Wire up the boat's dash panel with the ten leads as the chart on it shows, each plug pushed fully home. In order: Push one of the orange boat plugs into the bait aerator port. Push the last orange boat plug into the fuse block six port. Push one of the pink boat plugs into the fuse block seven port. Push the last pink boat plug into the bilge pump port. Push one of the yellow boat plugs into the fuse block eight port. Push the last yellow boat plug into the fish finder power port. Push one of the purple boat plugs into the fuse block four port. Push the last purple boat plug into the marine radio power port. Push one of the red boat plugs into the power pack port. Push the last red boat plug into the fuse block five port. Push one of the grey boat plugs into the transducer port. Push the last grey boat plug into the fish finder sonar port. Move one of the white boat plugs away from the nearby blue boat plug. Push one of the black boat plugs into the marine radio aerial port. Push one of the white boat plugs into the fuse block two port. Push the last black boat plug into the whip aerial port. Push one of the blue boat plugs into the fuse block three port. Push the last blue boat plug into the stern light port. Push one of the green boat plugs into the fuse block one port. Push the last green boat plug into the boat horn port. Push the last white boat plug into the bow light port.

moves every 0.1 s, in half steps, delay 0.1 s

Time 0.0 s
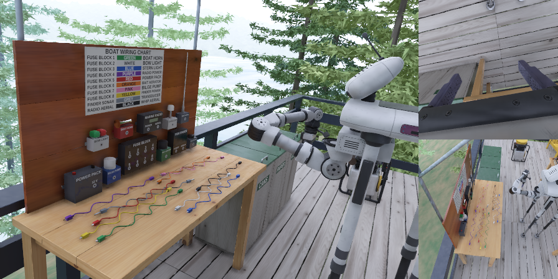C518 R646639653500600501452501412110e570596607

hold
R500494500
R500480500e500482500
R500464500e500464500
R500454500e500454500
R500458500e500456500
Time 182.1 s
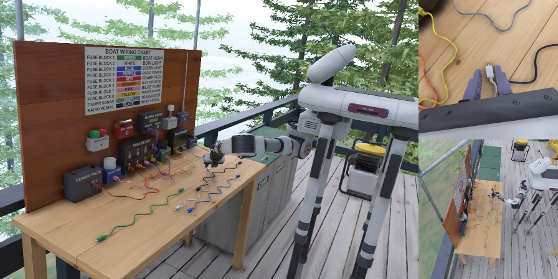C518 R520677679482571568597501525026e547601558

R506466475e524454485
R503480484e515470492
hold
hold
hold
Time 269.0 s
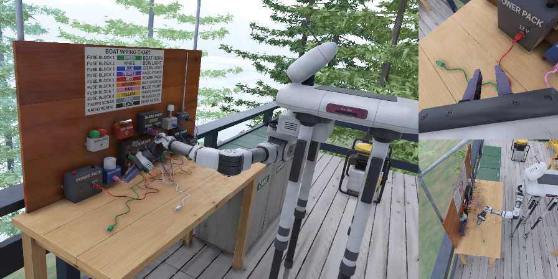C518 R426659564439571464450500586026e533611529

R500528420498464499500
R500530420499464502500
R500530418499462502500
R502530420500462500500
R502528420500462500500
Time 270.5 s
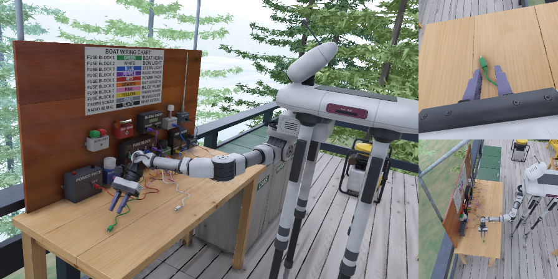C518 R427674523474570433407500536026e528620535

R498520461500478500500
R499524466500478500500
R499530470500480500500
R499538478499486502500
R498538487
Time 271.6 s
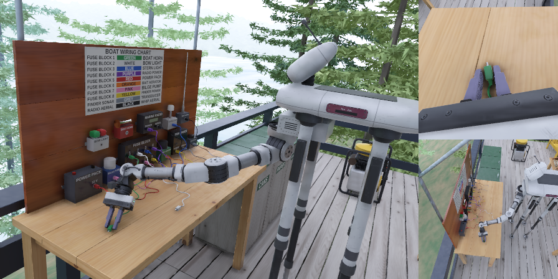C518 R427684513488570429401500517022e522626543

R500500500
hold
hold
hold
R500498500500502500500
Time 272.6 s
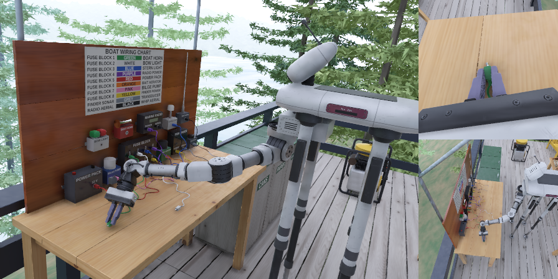C518 R426678514478570432405500531013e526622537

R498434561500540500500
R500446574500540500500
R500452580501540498500
R501456585501540498500
R502458587500538500500
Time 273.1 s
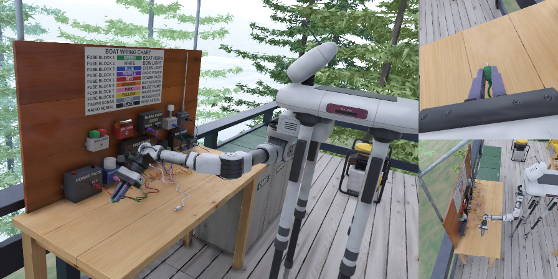C518 R426661530455570444422501563013e534613528

R502460587500538500500
R503460585502540501500e511474491
R502460587503540499500
R502458587500540500500
R503460590501540498500
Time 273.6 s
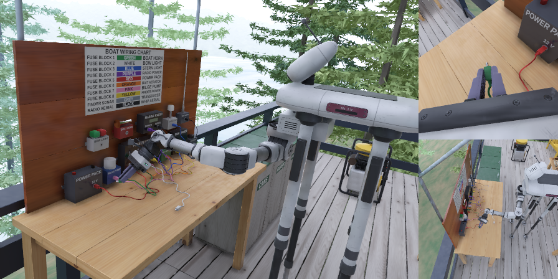C518 R426649555438570465452501588013e538606526

R504460588501540498500
R504456588502540501500
R506458589502540501500
R506458589500540500500
R505458590500540500500
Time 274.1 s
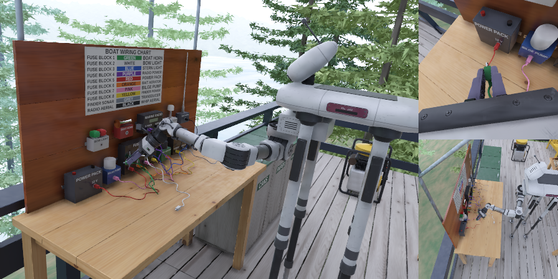C518 R427640576430571487482501598013e537602526

R506458589500540500500
R506458589501540498500
R508460589503540499500
R505460590502540501500
R501464591500540500500
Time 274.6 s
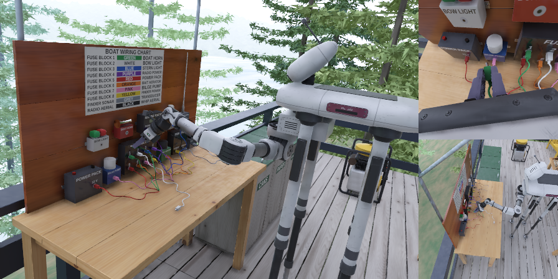C518 R429629599431571512518501598013e533599530

R495470591500540500500
R479486580502536501500
R466502564502528501500
R464512543500516500500
R472512526500506500500
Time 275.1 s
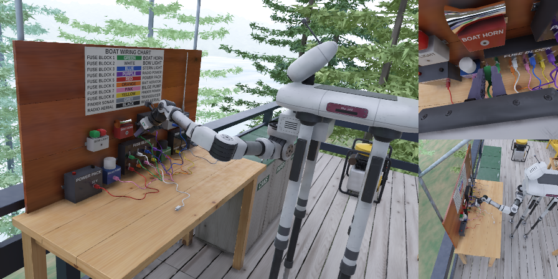C518 R425623620438571534549500587013e525600540

R484506509
hold
hold
hold
hold
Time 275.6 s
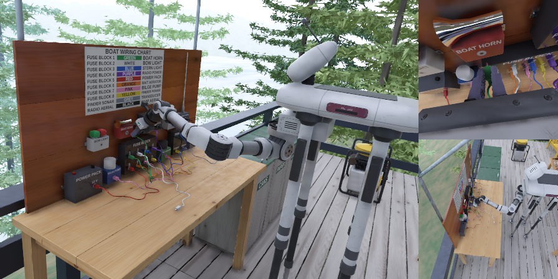C518 R421625624439571536551500586013e522602543

hold
hold
R503500499
hold
R500500500
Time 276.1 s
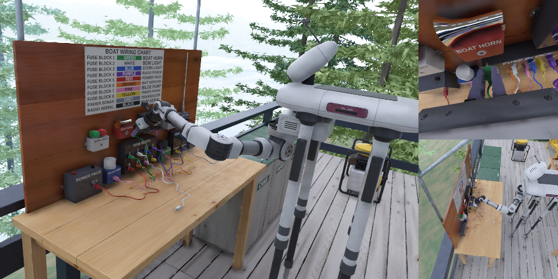C518 R421625624439571536551500586013e522602543

hold
R497500501
R485496501500498500500
R473494504501498503500
R472494507
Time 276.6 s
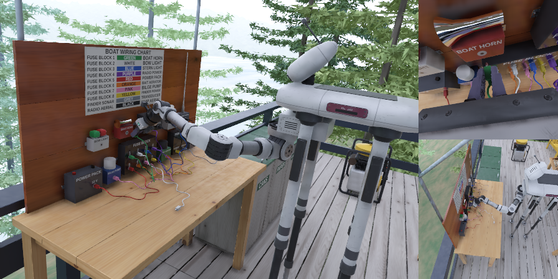C518 R420625624439571535550500586013e521601544

R480498508
R485498508
R487500506
R487502508
R484504509
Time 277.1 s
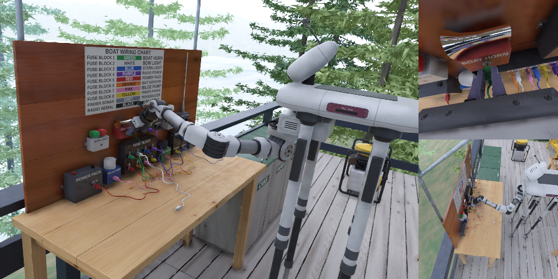C518 R415624625439571535550500586013e518601548

R482504511
R479506512
R477506513
R477506513
hold
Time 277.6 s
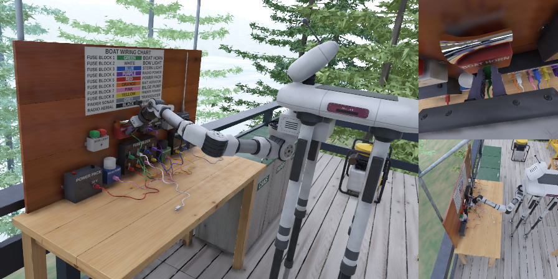C518 R414624626439571535550500587013e517601550

hold
R482506509
R490504505
R495502503
R500502500
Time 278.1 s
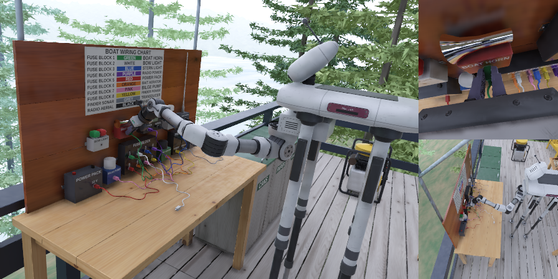C518 R414624626439571535550501587013e517601550

R502502501
hold
hold
hold
R500500500500500500513
hold
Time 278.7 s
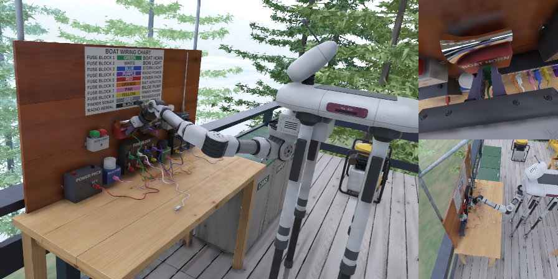C518 R414624626438570535550501587013e518601549

hold
hold
R503498497
R516486491
R529476482500498500500
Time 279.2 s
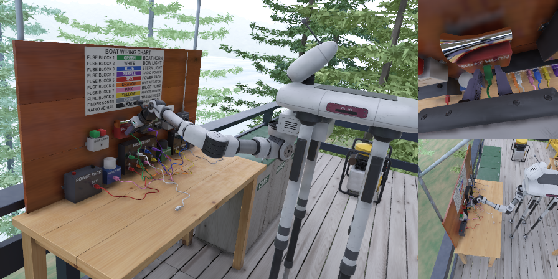C518 R415623625438570535550501587026e519601548

R551478467500488500500
R567492453499476497500
R575518445499468497500
R575542445500464500500
R574558445500462500500
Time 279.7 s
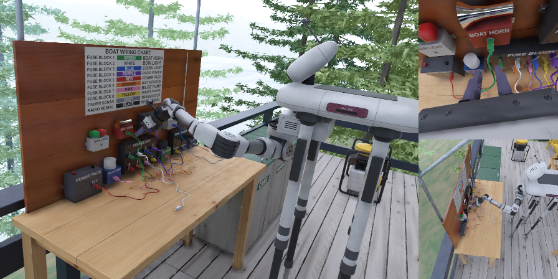C518 R430623615433570524534501594026e527597537

R572564444500460500500
R571566446498460499500
R571566446499460497500
R571564446501460498500
R571566446500460500500
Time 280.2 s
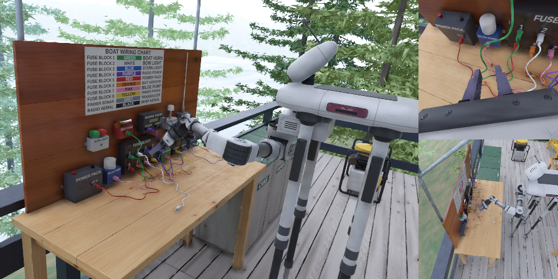C518 R449639601429570499499500600026e538599527

R573566447498462499500e523516480
R573564447498462499500e520516484
R575564445498460499500e518520483
R575564445500460500500
R575564447501460498500
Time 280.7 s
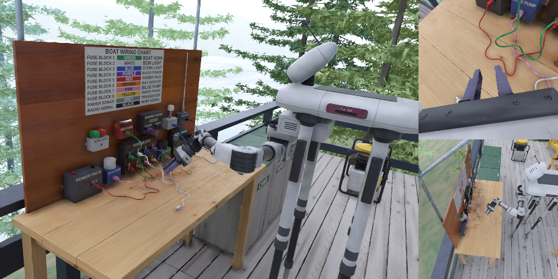C518 R468655588433570475465500594026e544604521

R573564447501460498500
R572560450498460499500e503514497
R566556455498462499500e494476504
R552542465498466499500e483458513
R538530475501472498500e482468517
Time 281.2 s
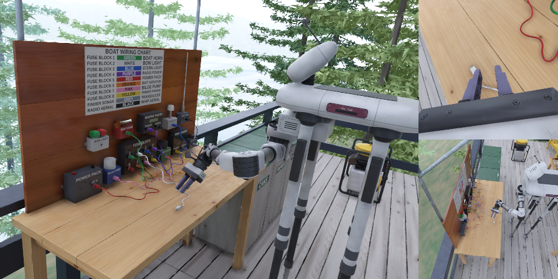C518 R487672574446570452434500575026e546606520

R519514487500484500500e489484509
R506506494500494500500e497496503
hold
hold
R494506487501488498496e491488508
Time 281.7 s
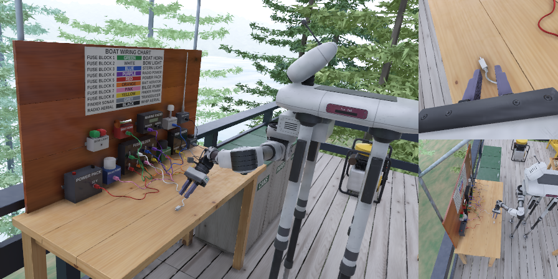C518 R490674573450570449428500570026e544604521

R488512473501478498500e484480516
R486516468500474500500e485492512
R487518468500474500500e490506505
R490524473500474500500e484506509
R491528478500476500500e477494518
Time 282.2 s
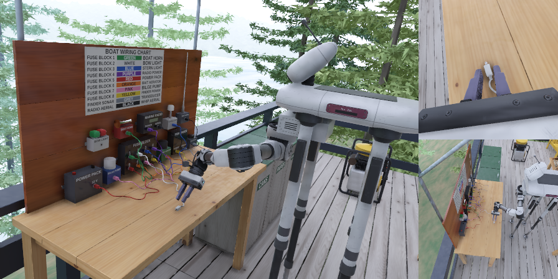C518 R487677566461570440416500555022e542602523

R494532485502484501500e482498515
R497534491
R499524496
hold
hold
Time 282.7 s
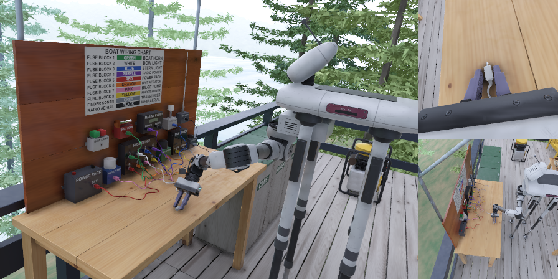C518 R486684563467571438411500546022e538603525

hold
R500500500500500500478
hold
hold
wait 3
R499490502498506499500
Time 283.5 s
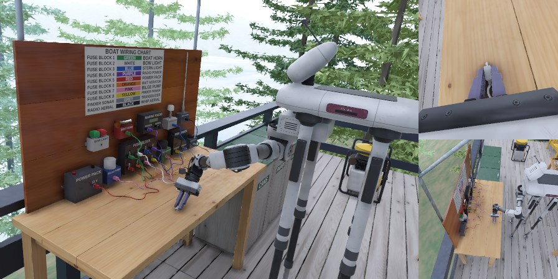C518 R486684563467571438411500547013e538603525

R497474501498518499500
R490452505500528500500
R480434508502534501500
R463428515502538501500
R445434519500540500500
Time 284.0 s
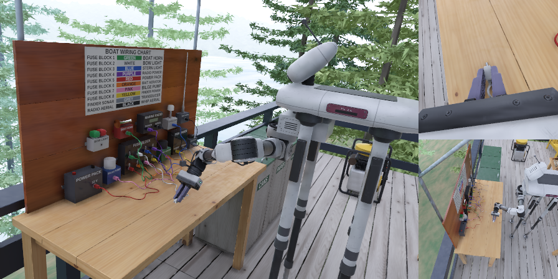C518 R483673564455571446423500564013e544595523

R431444523500540500500
R421452526500538500500
R416458529500540500500e506506494
R416460531500540500500e506514489
R417462527502540501500
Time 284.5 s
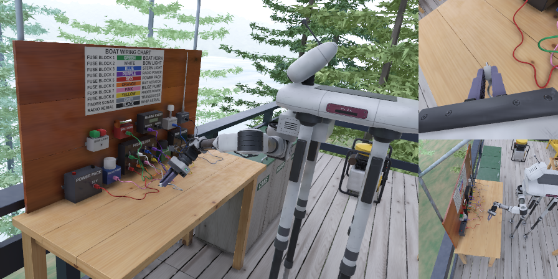C518 R464660571439571464450501587013e548586523

R418462529502540501500
R418462529502540501500
R419458528500540500500
R420456524500540500500e487488513
R423454522502538501500e487486514
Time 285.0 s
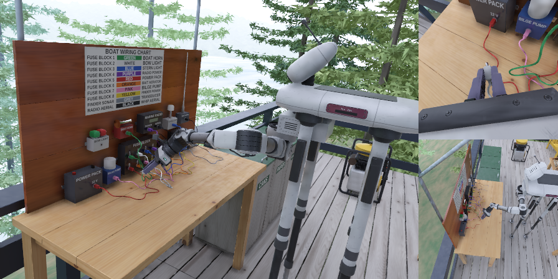C518 R443650578431571488483501599013e547587524

R425450521502538501500
R427448517499540502500
R430444514499540502500
R430442512502540501500
R430446514502540501500
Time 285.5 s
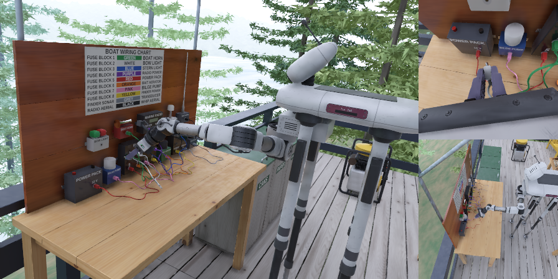C518 R424636582431571512518500598013e542585528

R427452517499540502500
R427466524499538502500
R432484528499534502500
R442502527499524502500
R459510522
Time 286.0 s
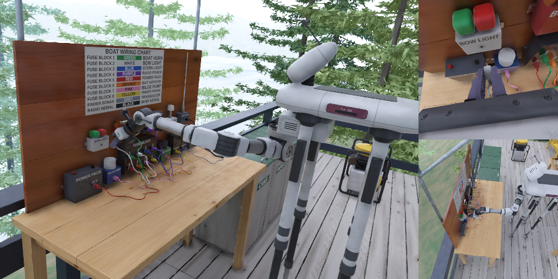C518 R405628587438571534549500587013e528596537

R477510513
R490504505
hold
hold
hold
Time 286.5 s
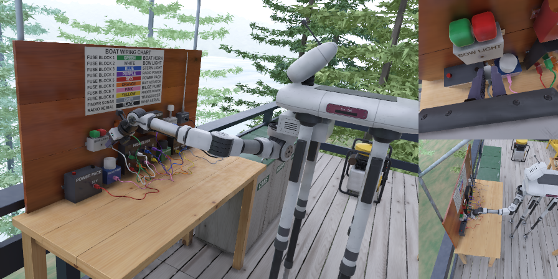C518 R401630590439571535550501586013e522599543

hold
R488504498
R478506497498498499500
R476506502
R481502506
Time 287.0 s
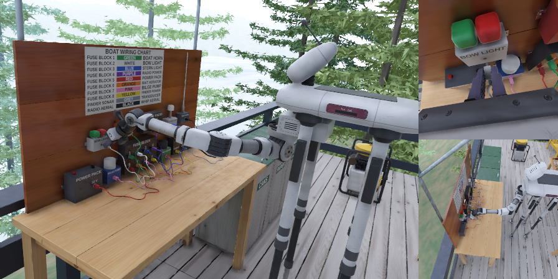C518 R398630589439571534550501587013e521599545

R487500508
R487500506
R487502506
R485504508
R482504509
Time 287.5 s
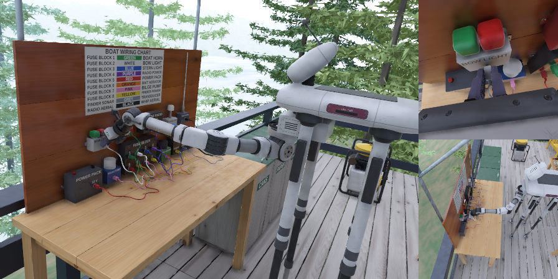C518 R395630591439572534550501587013e518600550

R479504512
R479506512
R477506511
R477506513
hold
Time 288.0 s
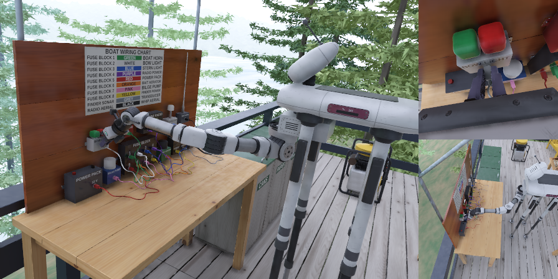C518 R394630591440573534550501587013e516600553

hold
R484506509
R490504505
R497502501
R503502499
R503500499
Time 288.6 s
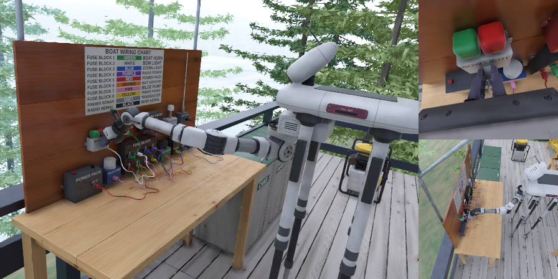C518 R394630591439572534550501587013e517600550

hold
hold
R503500499501500498513
hold
hold
hold
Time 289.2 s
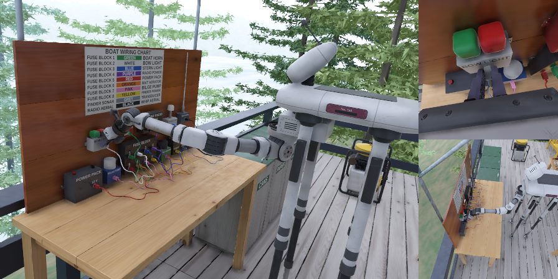C518 R394631591439571534550501587026e517600550

R500500500
hold
R508494496
R521480488
R540464475
R558454467
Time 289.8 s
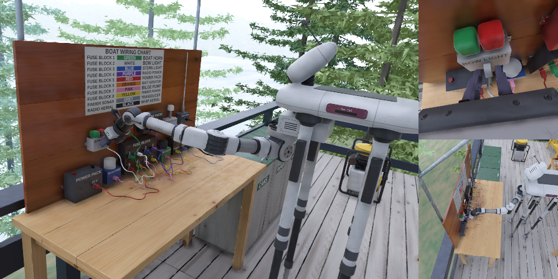C518 R396629590439572534550501587026e519599548

R571454459500502500500
R581456454
R589460450500502500534
R591464448
R589470448
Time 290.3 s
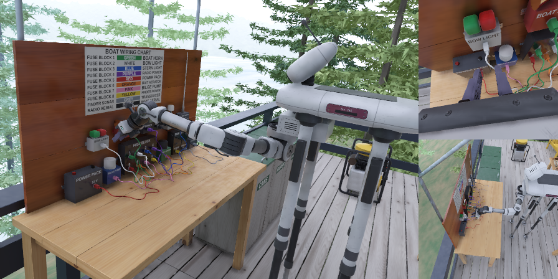C518 R415617579439571534550501587026e535592531

R582472452
R568478460
R552484471
R532490481
R513496492
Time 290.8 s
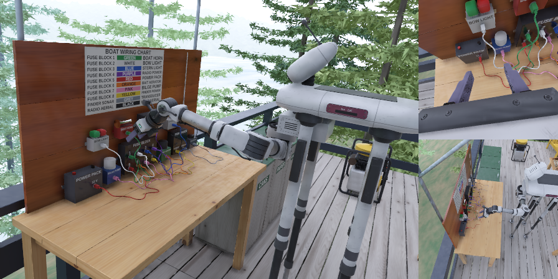C518 R434611568439571534550501586060e553589519

hold
hold
hold
hold
hold
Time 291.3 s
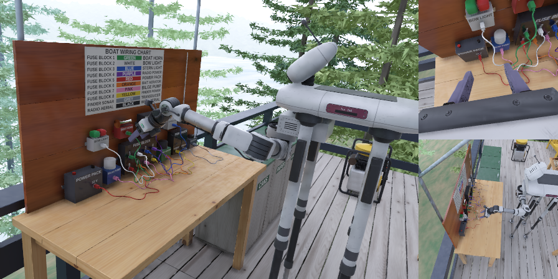C518 R436610567439571535550501586060e555589518

hold
hold
hold
hold
hold
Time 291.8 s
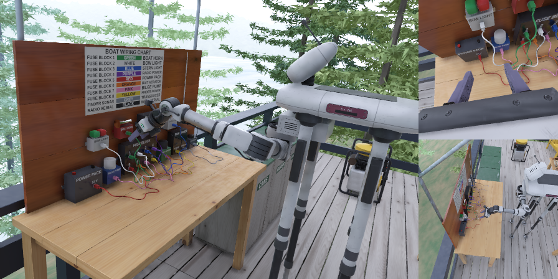C518 R436610567439571535550501586060e555589518

done
